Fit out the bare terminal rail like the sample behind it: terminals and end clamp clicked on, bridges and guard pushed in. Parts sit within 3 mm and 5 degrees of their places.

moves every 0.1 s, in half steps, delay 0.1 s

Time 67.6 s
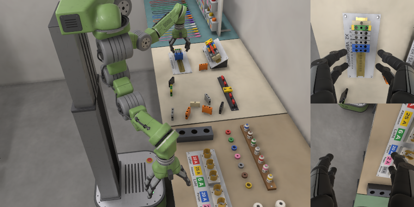C541 R500727398500600500595500531126t518426647i518574647m482574647r482426647e467687464 L525739656500600503600500510068t519542647i518458646m482458646r482542647e469691604

B501498503
hold
hold
hold
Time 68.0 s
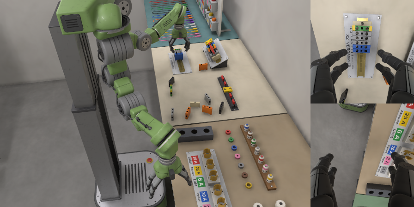C541 R501727398500600500595500531126t518426647i518574647m482574647r482426647e468687463 L525739656500600503599500510068t519542647i518458646m482458646r482542647e469691603

hold
hold
hold
hold
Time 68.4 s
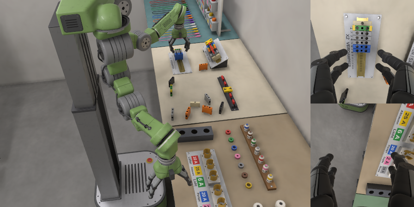C541 R501727398500600500595500531126t518426647i518574647m482574647r482426647e468687463 L525739656500600503599500510068t519542647i518458646m482458646r482542647e469691603

hold
B499503499
B498506499
B498505499
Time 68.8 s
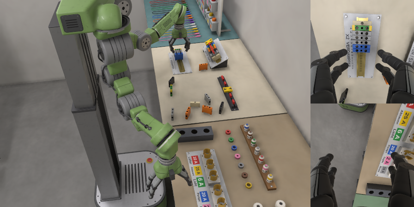C541 R500727399500600501595500531126t518426647i518574647m482574647r482426647e467687465 L525739657500600503599500510068t519542647i518458646m482458646r482542647e469691604

hold
hold
hold
hold
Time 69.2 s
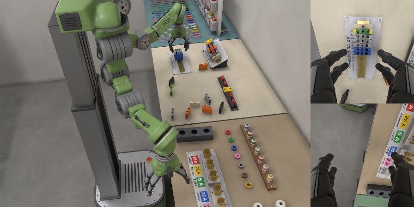C541 R500726400500600500595500531126t518426647i518574647m482574647r482426647e467687465 L524739658500600503599500510068t519542647i518458646m482458646r482542647e469691605

hold
hold
hold
hold
